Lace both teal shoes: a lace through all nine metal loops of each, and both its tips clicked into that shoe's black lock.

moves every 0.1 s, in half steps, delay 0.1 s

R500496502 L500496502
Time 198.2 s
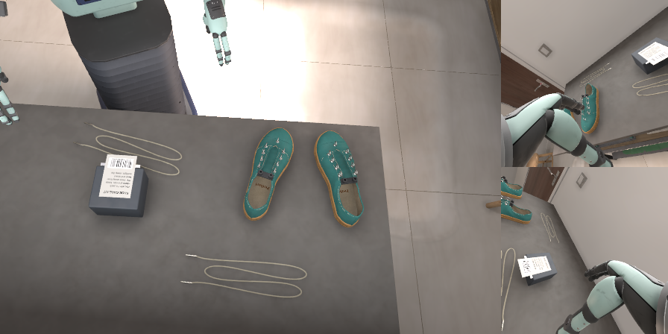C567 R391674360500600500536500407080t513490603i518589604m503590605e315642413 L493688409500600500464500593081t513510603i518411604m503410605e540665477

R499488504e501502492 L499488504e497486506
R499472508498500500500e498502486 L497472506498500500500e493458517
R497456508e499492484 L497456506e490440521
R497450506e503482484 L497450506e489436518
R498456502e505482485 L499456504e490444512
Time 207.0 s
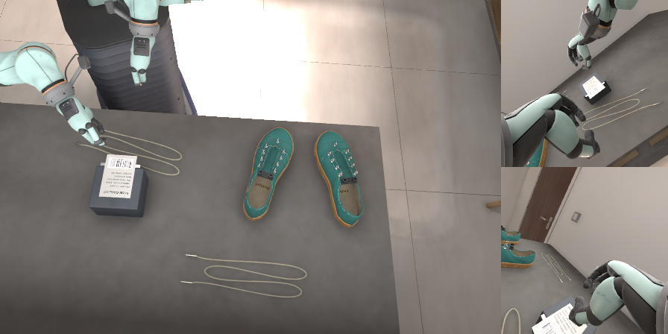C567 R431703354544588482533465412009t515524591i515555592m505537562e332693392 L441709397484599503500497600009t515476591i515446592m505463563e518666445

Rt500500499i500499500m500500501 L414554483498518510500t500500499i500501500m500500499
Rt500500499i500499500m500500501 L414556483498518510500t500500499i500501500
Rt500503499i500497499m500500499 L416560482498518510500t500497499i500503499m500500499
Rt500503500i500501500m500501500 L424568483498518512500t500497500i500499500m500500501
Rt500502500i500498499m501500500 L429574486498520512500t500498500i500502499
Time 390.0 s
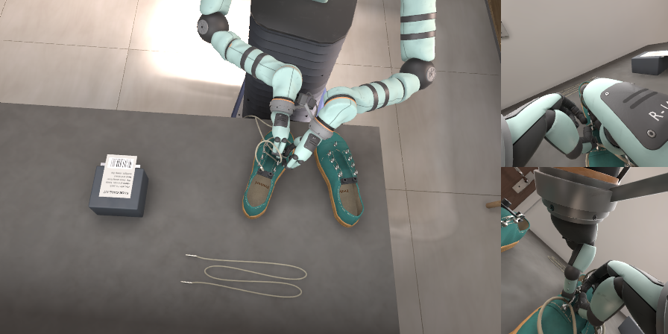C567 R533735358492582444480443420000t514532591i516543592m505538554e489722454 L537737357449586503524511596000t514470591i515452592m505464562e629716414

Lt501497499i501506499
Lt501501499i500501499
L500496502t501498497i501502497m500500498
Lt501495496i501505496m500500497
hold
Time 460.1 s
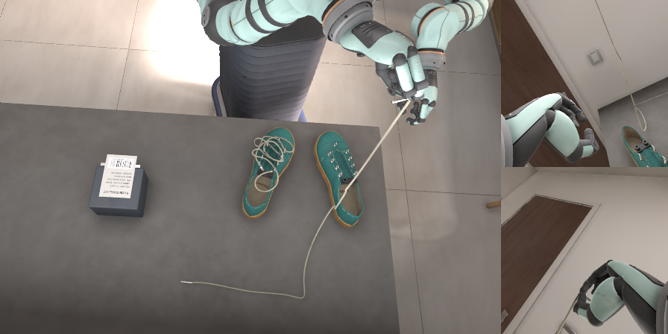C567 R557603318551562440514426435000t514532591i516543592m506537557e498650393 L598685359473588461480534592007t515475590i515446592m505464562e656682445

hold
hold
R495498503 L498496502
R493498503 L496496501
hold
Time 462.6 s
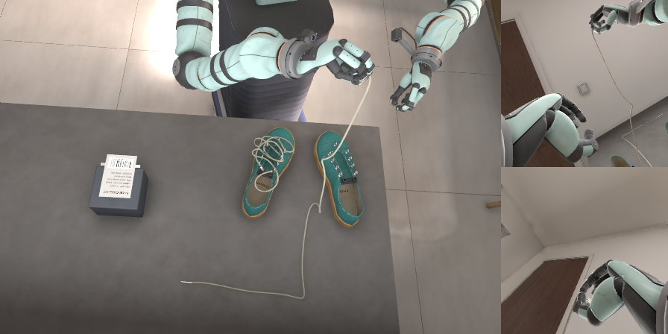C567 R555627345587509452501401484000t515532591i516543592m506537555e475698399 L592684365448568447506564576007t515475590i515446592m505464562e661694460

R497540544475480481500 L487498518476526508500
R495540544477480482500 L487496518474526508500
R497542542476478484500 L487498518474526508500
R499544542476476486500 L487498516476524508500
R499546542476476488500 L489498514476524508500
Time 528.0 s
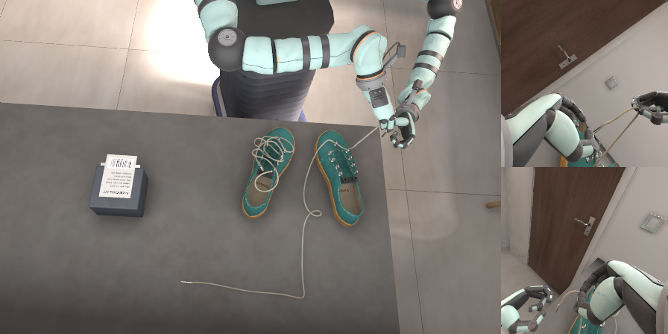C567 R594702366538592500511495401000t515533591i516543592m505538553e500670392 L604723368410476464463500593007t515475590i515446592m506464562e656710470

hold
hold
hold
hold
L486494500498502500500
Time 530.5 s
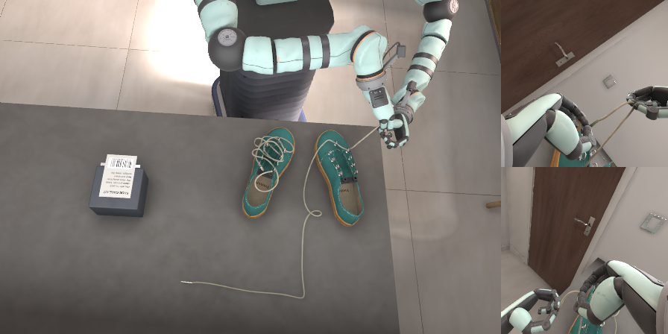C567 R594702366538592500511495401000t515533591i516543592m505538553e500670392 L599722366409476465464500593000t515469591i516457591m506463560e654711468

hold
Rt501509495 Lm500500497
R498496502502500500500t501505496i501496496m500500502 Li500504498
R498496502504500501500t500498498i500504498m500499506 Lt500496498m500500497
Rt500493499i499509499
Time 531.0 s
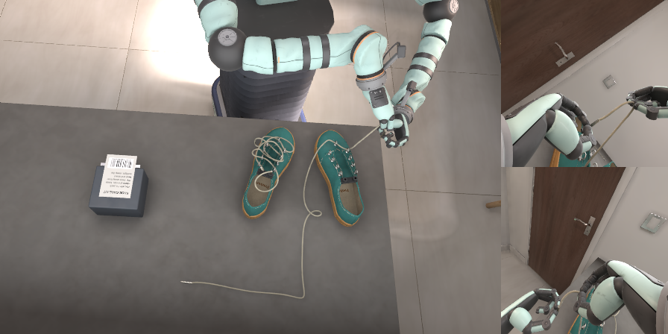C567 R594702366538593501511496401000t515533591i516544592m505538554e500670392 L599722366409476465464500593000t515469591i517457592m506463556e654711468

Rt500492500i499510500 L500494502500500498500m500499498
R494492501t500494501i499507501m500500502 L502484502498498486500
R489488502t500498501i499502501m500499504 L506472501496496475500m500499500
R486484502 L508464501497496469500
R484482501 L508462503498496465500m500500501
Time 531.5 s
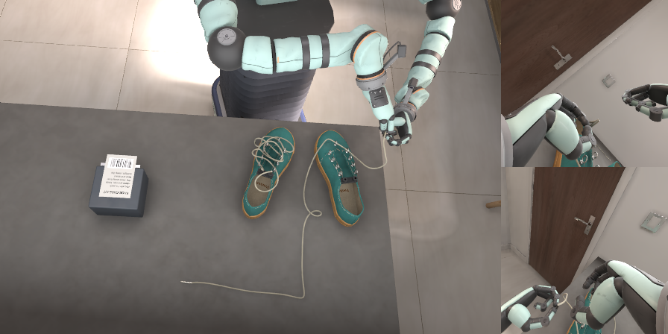C567 R593701366538593502511497401007t515525590i515554592m505537560e499669392 L600719366408484464463505593000t515469591i516457592m506462553e656709469

R484482501 L508462503496496463500
R484482499 L508462503496494463500
R486480500500500498500 L508462501496494465500
R488480500501500496500 L506462501496496465500
R488480500499500494500 L506462501496496465500
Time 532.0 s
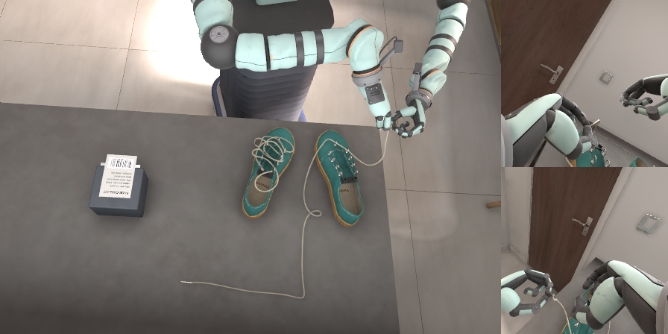C567 R590697366538592502511497401006t515526591i515553592m505536562e496667391 L603711366410515459463520590000t515469591i516457591m506462554e662703472

R490480500499500492500 L506462503496496465500
R492480501500500490500 L504462503496496465500
R492480499500500488500 L504466503498494465500
R494480501500500488500 L502466502498494465500e512460490
R494480501498502487500 L500466502496496465500
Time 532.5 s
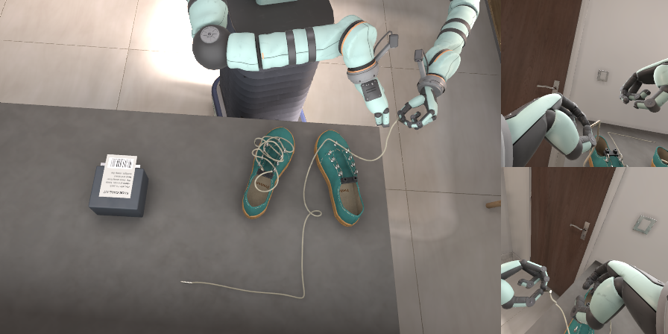C567 R588692365546589501511496401006t515526591i515553592m505536562e491667391 L606703366421542455468535588000t515469591i516457591m506462554e665695472

R496482499498502486500 L498468502496496463500
R496482499500500486500 L496470501498496463500
R496482499500500486500 L496472501498496465500
R496482499499502484500 L496472501496494465500
R496482501499502484500 L492474501496494465500
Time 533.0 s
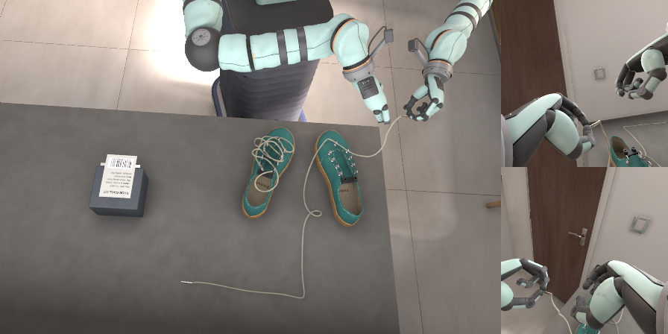C567 R588687364558581500509494401006t515526591i515553592m505536562e487670391 L606695366444566449479548585000t515469591i516458591m506462554e668683468

R496482501498500486500 L492474501498496463500
R498482500498500486500 L490474500498496463500
R500482500501500484500 L490476500496496465500
R502484500500502486500 L488478500496494465500
R506488501498502486500 L487476502496494463500
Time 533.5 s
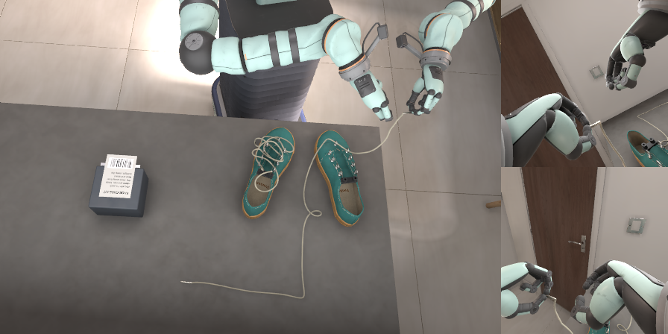C567 R589682364569572500507492401006t515526591i515553592m505536562e484672391 L606690365472579445493556583000t515469590i516458591m506462554e667676461

R510492502498500487500 L487478502498496463500
R513496504499500492500 L488478500498496465500e487476467
R513498504 L488478500496494465500t500497499e485478467
R514500502 L488478500496494465500
R511500504 L488480500497496467500
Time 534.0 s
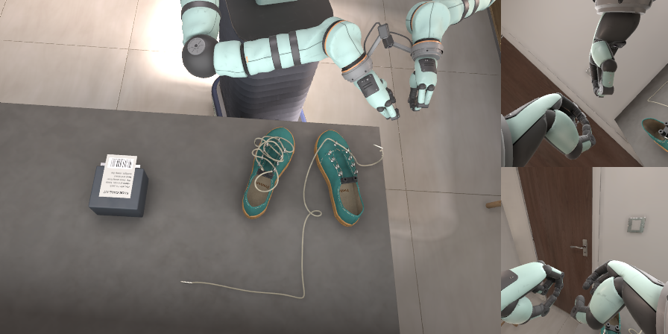C567 R592681364574567499506491401006t515526591i515553592m505536562e487675391 L604684365503581441509558581000t515467590i517459591m506462554e663670453

R507502505 L490484500499496471500
R504500503 L493488503499498482500
hold
L498496502t500498499i500502499m500500501
Lm500501502
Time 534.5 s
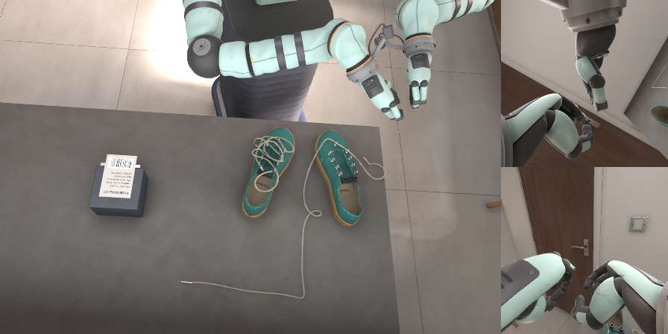C567 R594682364574567499506491401006t515526591i515553592m505536562e488675391 L603682364518579441517557581000t515467590i517459591m506462554e662669450

hold
hold
Lt500499499i500501499m500500501
hold
hold
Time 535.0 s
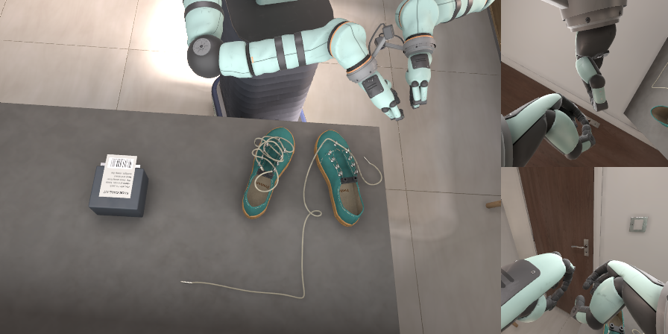C567 R594682364574567499506491401006t515526591i515553592m505536562e488675391 L603682364518579441517557581000t514468590i516458591m506463556e661669450

hold
hold
hold
Lt500498500
hold
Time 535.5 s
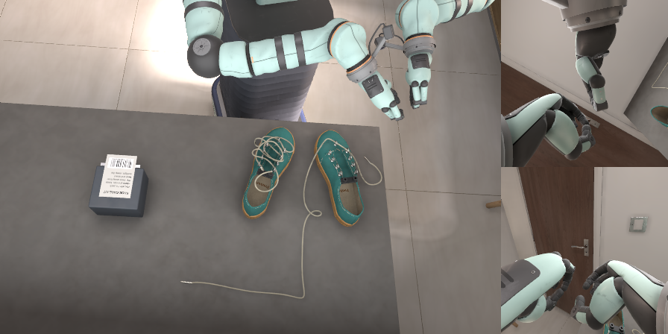C567 R594682364574567499506491401006t515526591i515553592m505536562e488675391 L603682364518579441517557581000t514468590i516458591m506463557e661669450

hold
Lt501498499
hold
hold
Li500502499
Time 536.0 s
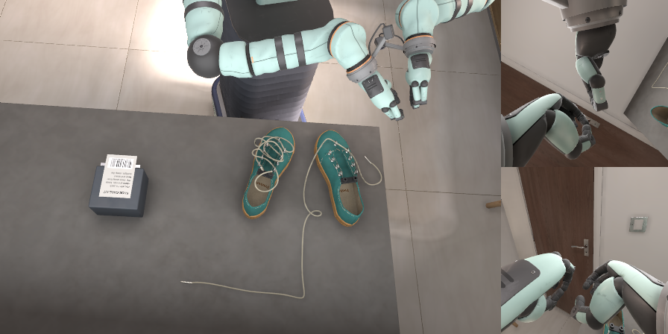C567 R594682364574567499506491401006t515526591i515553592m505536562e488675391 L603682364518579441517557581000t515467590i516458591m506463557e661669450

hold
hold
hold
hold
hold
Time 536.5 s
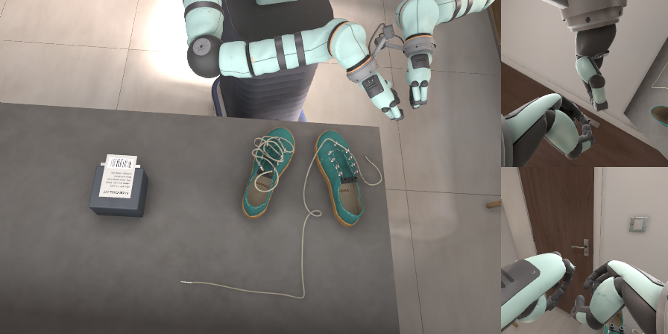C567 R594682364574567499506491401006t515526591i515553592m505536562e488675391 L603682364518579441517557581000t515467590i516458591m506463557e661669450

hold
Lt500499499
hold
hold
hold
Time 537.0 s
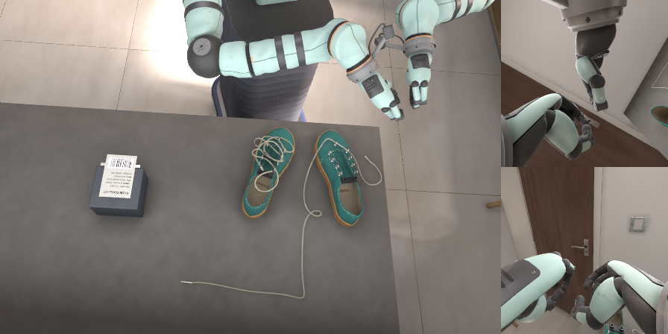C567 R594682364574567499506491401006t515526591i515553592m505536562e488675391 L603682364518579441517557581000t515468590i516458591m506463557e661669450

hold
Lt500498500
hold
hold
hold
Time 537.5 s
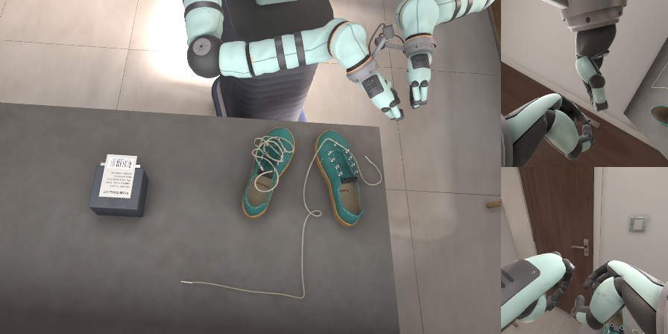C567 R594682364574567499506491401006t515526591i515553592m505536562e488675391 L603682364518579441517557581000t514468590i516458591m506463557e661669450

hold
hold
hold
hold
hold
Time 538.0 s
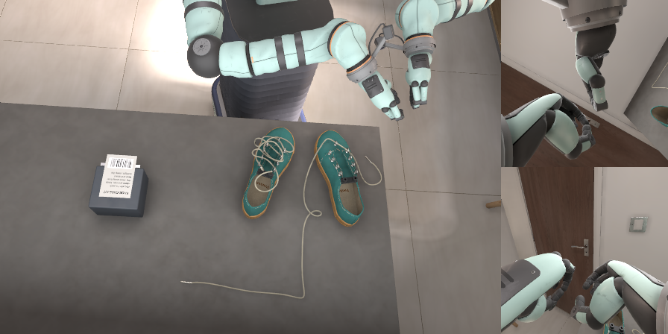C567 R594682364574567499506491401006t515526591i515553592m505536562e488675391 L603682364518579441517557581000t514468590i516458591m506463557e661669450

hold
hold
hold
hold
hold
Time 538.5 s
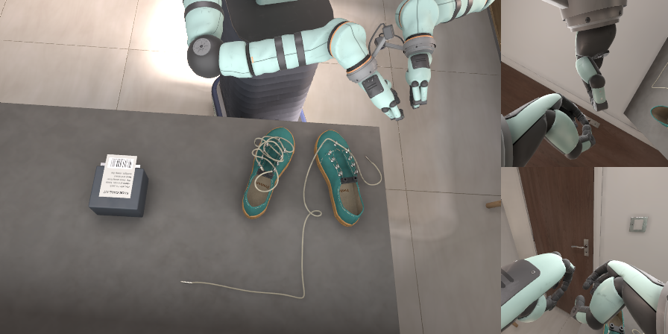C567 R594682364574567499506491401006t515526591i515553592m505536562e488675391 L603682364518579441517557581000t514468590i516458591m506463557e661669450

hold
hold
hold
hold
hold
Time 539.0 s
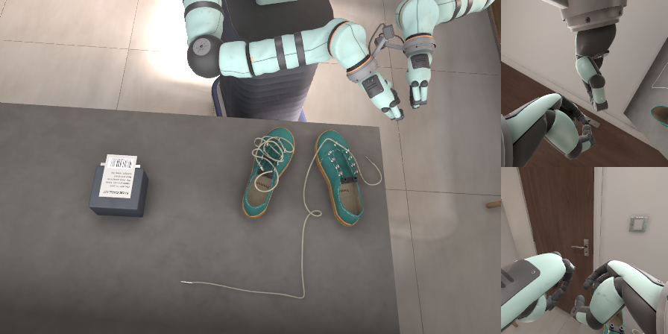C567 R594682364574567499506491401006t515526591i515553592m505536562e488675391 L603682364518579441517557581000t514468590i516458591m506463557e661669450

hold
hold
hold
hold
hold
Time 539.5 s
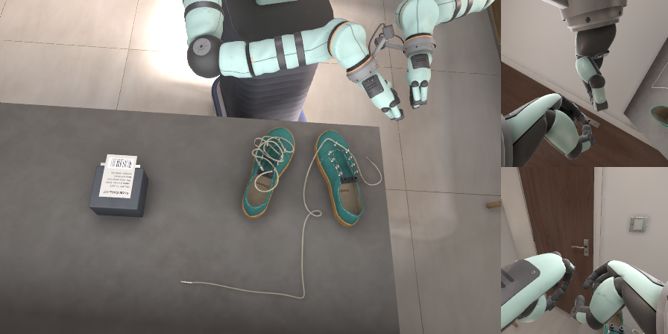C567 R594682364574567499506491401006t515526591i515553592m505536562e488675391 L603682364518579441517557581000t514468590i516458591m506463557e661669450

hold
hold
R482498501502498488500 L498516502506506501500t500499499i500501500m500500501
R466498498506494477500e449528503 L498538500515514505500t501502499i500496500m500500502
R460500495507494471500e442536508 L498552498521522506500t500506501i499491501m500501503
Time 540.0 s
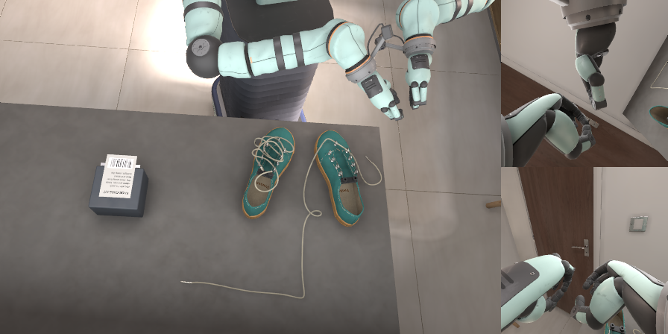C567 R592682364578562500507492401006t515526591i515553592m505536562e483678392 L603685364515581443519554582000t514468590i516458591m506463557e662669451

R461502493507494469500 L499560496525526506500t500507501i498490501m500501503
R463502494507492469500 L499564496527526507500i499492501m499500504
R466502496508492467500 L498564498525526506500t500502500
R468502497508492467500 L500564498525526506500
R470502495507494469500 L501564496527526507500
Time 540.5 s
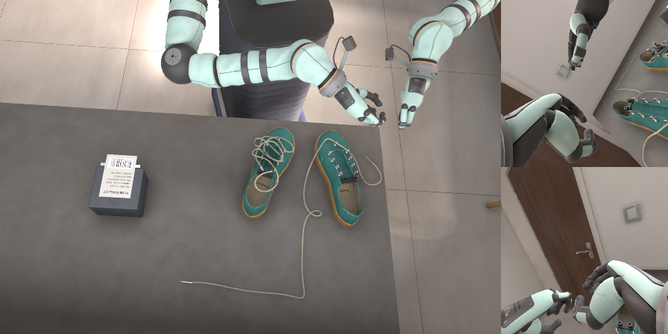C567 R583682362593537510512497401006t515526591i515553592m505536562e469691397 L603704363499593463537535586006t514474591i515447592m505464562e663669453

R473502493507494469500 L499564496527526509500
R473502493508492467500 L499564496525524506500
R475502494508492467500 L501562496525524506500
R475502494508492467500 L499564496525526506500
R477502494508492467500 L499564496525526506500
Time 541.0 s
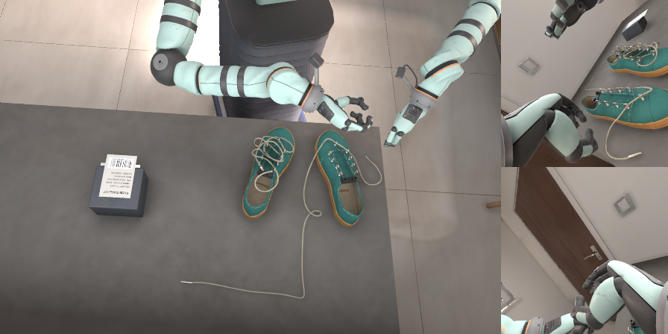C567 R577683361598510517517499401006t515526591i515553592m505536562e464699402 L603721363487598486554519582006t515474591i515446592m505464562e660670448

R477502494508494467500 L499566496525526506500
R477502494508494467500 L497564495525526506500
R476502496508494467500 L496564497525526506500
R478502496507494469500 L496556497521522506500
R480502497507494473500 L496542497515516505500
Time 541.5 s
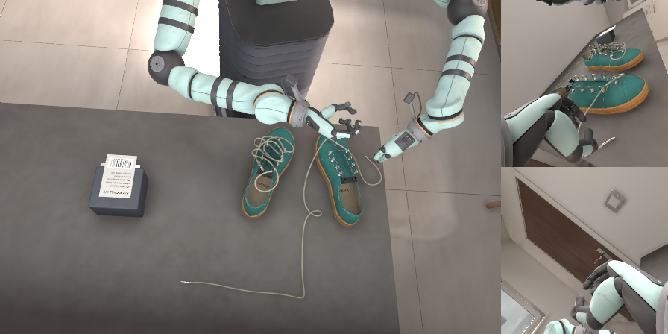C567 R570683358594475523524500403006t515526591i515553592m505536562e461707407 L602741361481597517574503568006t515474591i515446592m505464562e646686436

R488498500503496484500 L498520502510510502500
hold
L500496502
hold
hold
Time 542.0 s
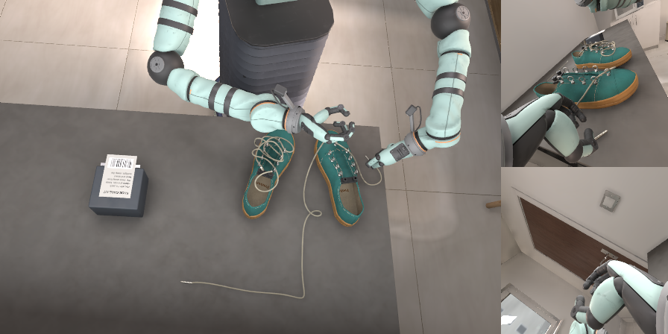C567 R568683358591466525526500404006t515526591i515553592m505536562e461707408 L602746361480595524578500563006t515474591i515446592m505464562e641688434

hold
hold
R502496502
hold
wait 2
L496508511
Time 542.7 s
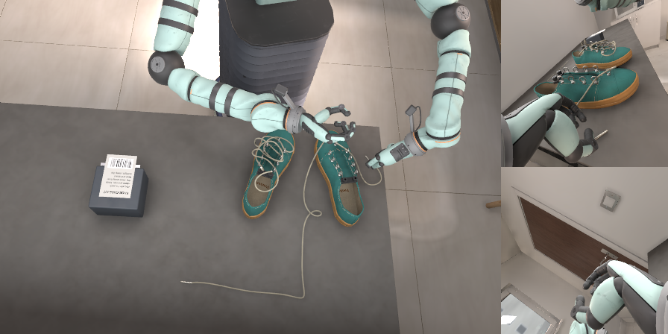C567 R568683358591466525526500404006t515526591i515553592m505536562e461707408 L602746361480595524578500563006t515474591i515446592m505464562e641688434

L492520521500502500500
L490522523
L491520519500502500500
L494510513
hold
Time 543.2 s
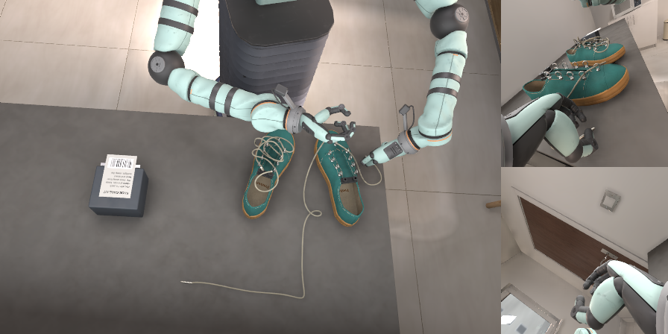C567 R568683358591466525526500404006t515526591i515553592m505536562e461707408 L600751365481595524579500562006t515474591i515446592m505464562e643691436

hold
L500498502
hold
hold
L500500502
L500506502
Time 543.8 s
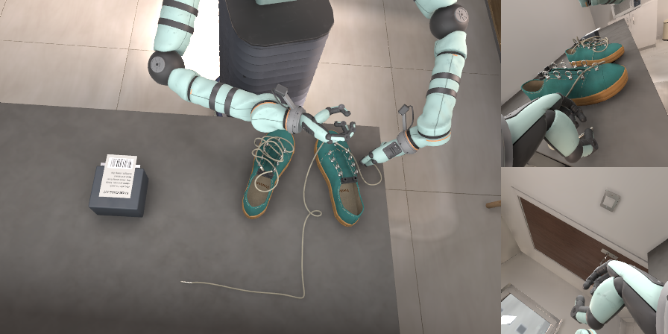C567 R568683358591466525526500404006t515526591i515553592m505536562e461707408 L600752365481595524579500562006t515474591i515446592m505464562e643691436

L500508502
L500508502
L500508502
L500496502
hold
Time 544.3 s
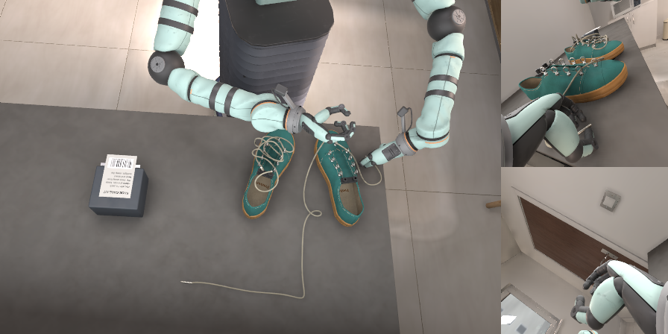C567 R568683358591466525526500404006t515526591i515553592m505536562e461707408 L600754365481595524578500562006t515474590i515447592m505464562e641692436

L498496502
hold
hold
hold
Lt500498500i500502500
Lt500494500i500505500
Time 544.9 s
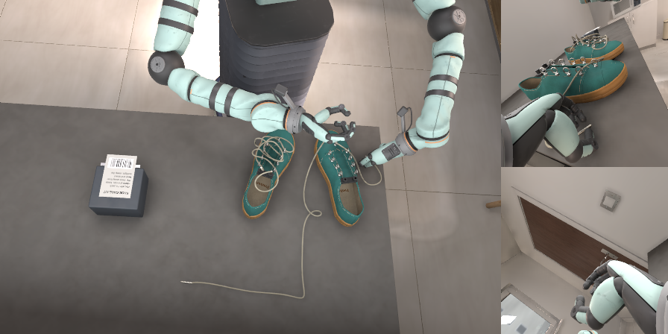C567 R568683358591466525526500404006t515526591i515553592m505536562e461707408 L600754365481595524579500562006t515474591i515447592m505464562e642692436

Li500505500
Li501506500
Lt500498500i501506500
Lt500498500i501506499
Lt500497500
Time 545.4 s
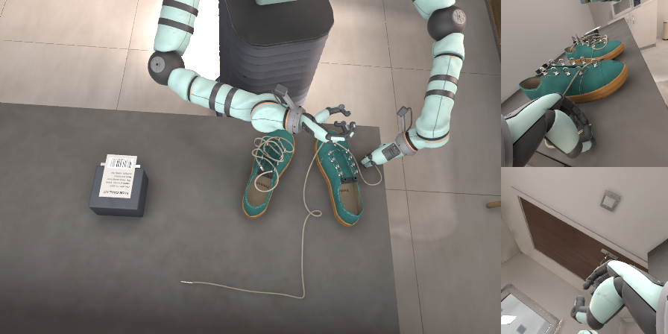C567 R568683358591466525526500404006t515526591i515553592m505536562e461707408 L600754365481595524579500562000t515468591i516455592m505464562e642692436

Lt500499500i500503499
L499498504t500499498m500500499
Lt500498498i500504498m500500497
hold
Lt501496498i501504498m500500497
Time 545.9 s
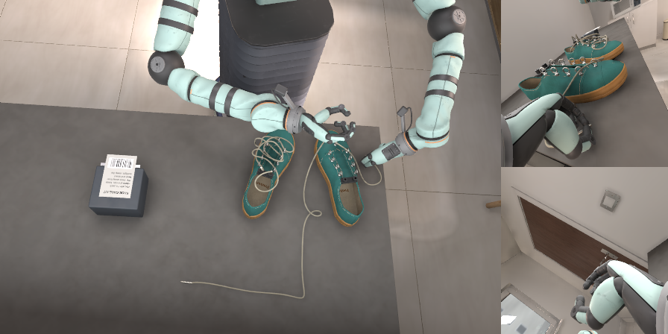C567 R568683358591466525526500404006t515526591i515553592m505536562e461707408 L600754365481595524578500562000t515468590i516456592m505464560e642692436

Lm500500497
hold
L500492502m500500498
L502486502
L502482502t500496498m500499498
L502482502
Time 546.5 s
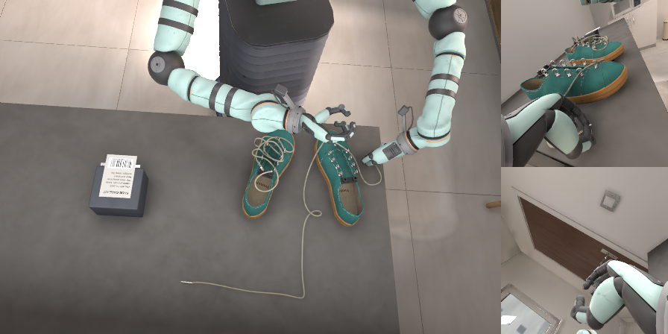C567 R568683358591466525526500404006t515526591i515553592m505536562e461707408 L600752365481595524579500562000t515468591i516456592m505463556e643691436

L502482502
L501480504
L501476504499494506500
L502470502500484514500
L504466503501476520500
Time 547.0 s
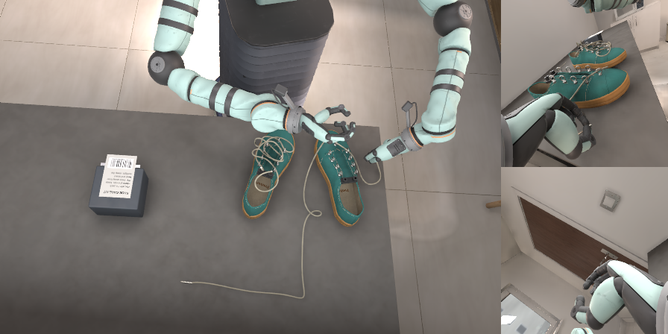C567 R568683358591466525526500404006t515526591i515553592m505536562e461707408 L601746365475594523575504566000t515468591i516456592m505463555e646690439

L505462505500474524500
L503462505500474524500
L503462505500474524500
L503464505500474524500
L501464504500472524500
